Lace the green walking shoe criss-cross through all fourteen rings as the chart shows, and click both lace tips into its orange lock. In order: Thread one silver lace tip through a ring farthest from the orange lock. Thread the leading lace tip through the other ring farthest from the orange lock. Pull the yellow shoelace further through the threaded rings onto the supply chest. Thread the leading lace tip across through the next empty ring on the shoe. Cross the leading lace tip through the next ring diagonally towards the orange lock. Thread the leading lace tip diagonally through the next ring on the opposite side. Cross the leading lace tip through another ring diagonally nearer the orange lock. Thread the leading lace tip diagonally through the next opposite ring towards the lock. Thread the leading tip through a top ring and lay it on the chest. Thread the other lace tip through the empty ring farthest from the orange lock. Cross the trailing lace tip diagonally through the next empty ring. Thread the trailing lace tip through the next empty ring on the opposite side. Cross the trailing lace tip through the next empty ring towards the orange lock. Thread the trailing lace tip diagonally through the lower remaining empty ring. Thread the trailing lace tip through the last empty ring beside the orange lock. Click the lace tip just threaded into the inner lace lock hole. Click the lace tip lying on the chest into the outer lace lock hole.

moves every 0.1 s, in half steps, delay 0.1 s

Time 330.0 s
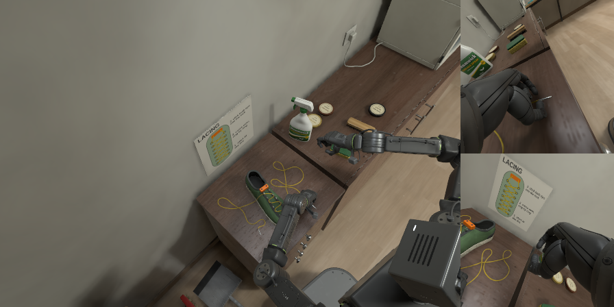C560 R562761399466594504432472568006t514526590i515553591m505536562r492533555l482533550e667727365 L555823365517598489446500416006t515474591i515447592m505464562r492466555l482467550e506769283

hold
hold
Lt500498500i500503500
Lt500496500i500505500
hold
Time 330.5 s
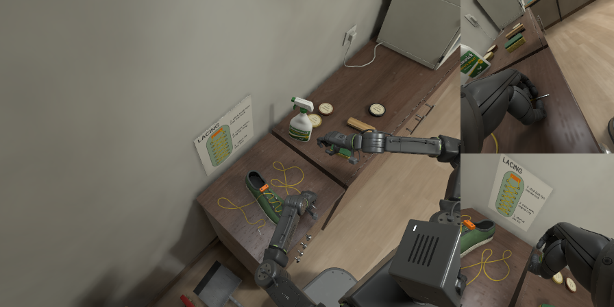C560 R562761399466594504432472568006t514526590i515553591m505536562r492533555l482533550e667727365 L555825365517598489446500416003t515472590i515449592m505464562r492466555l482467550e506769283

Li501505500
Lt500498500i501505500
hold
Lt500497500i500504500
Li500503500
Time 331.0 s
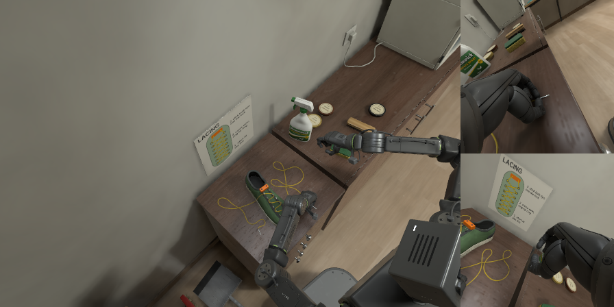C560 R562761399466594504432472568006t514526590i515553591m505536562r492533555l482533550e667727365 L555825365517598489446500416000t515469590i516455591m505464562r492466555l482467550e506769283

Lt500499500i500501500
Lt500499499i500502499m500500499
L501500497t501497498i501504497m500500497r499500497l501500498
L501488497
L501476497i501504498m500500497
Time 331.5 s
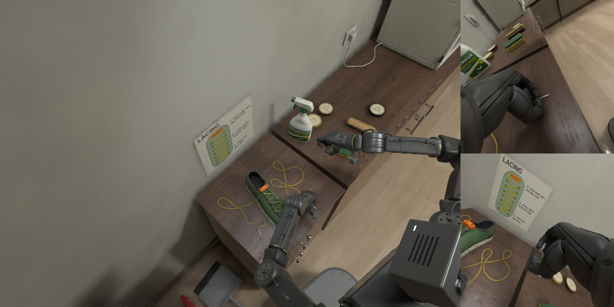C560 R562761399466594504432472568006t514526590i515553591m505536562r492533555l482533550e667727365 L555825365517598489446500416000t515469590i516456591m505464561r492466554l482467549e506769283

L499460498m500500497r500500498l501500498
L499454498t500498499i500502499r500500498e481482505
L499462498m500500498r500500498l500500498
Lr500499498l500499499
Lr500499499
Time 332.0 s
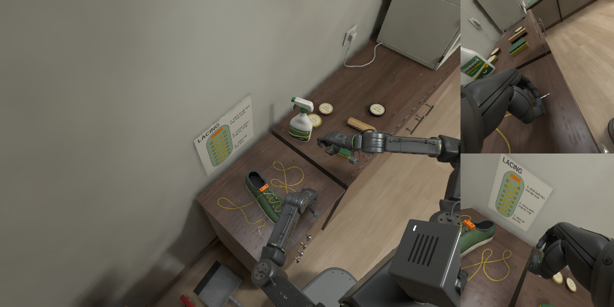C560 R562761399466594504432472568006t514526590i515553591m505536562r492533555l482533550e667727365 L555818365517598489446500416000t515469590i516456591m505464557r491466551l482467546e503767284

hold
hold
L497480497501498497500
L491456499502496493500
L486422501504492488500
L480392504505490485500
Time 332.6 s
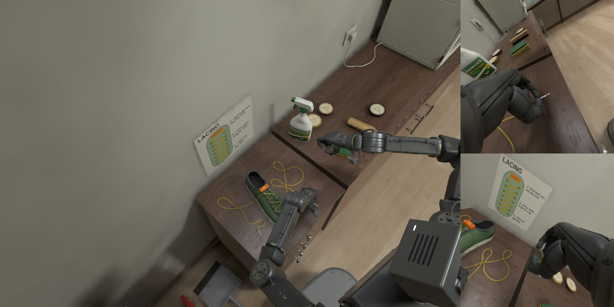C560 R562761399466594504432472568006t514526590i515553591m505536562r492533555l482533550e667727365 L555814365519598490447501415000t515469590i516456591m505464557r492465550l482466546e501765283

L478372504506488483500
L476362505507488480500
L476358505507486480500
L476358505507486480500t500497499i501503499
L475358503508486482500m500499499r500500499l500500499
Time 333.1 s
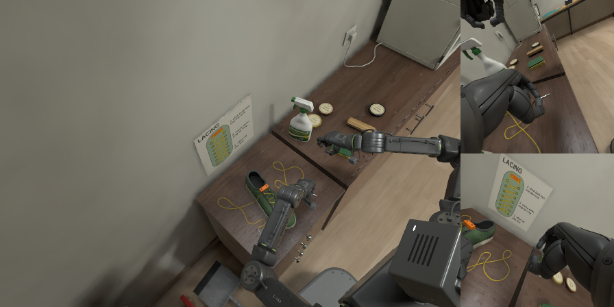C560 R562761399466594504432472568006t514526590i515553591m505536562r492533555l482533550e667727365 L551788367532595496456511411000t515469590i516456591m505464557r492465550l482466546e493760282

L475358503510486481500t500496498l500499499
L474358504511484483500i500504498m500499498r500500498e469458503
L473358502511484483500t500495498l500499499
L473358502513484484500r500499499
L475358501513484484500
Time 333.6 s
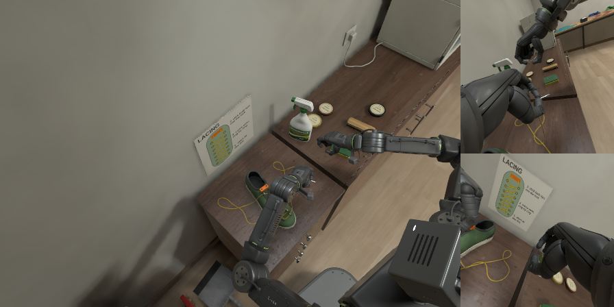C560 R562761399466594504432472568006t514526590i515553591m505536562r492533555l482533550e667727365 L546759369543590506468522408000t514468590i516457592m505462555r492465549l482465545e487752283

L472360500514482486500
L472360500514482486500
L472358500516480485500t501496498
L474358499516480485500i501503498
L474358499516480485500
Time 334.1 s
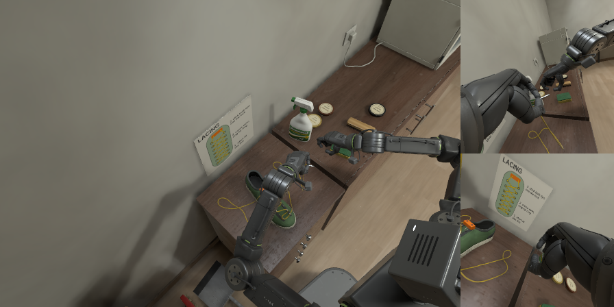C560 R562761399466594504432472568006t514526590i515553591m505536562r492533555l482533550e667727365 L541731370550584521482533407000t515468590i516456592m505462555r492464549l482465544e484742285

L474360499516482487500t500497499m500500501
L474360499516482487500r500501501l500501501
L474360499516480487500m500501502
L476360499517480489500r500501502
L478358498517480489500
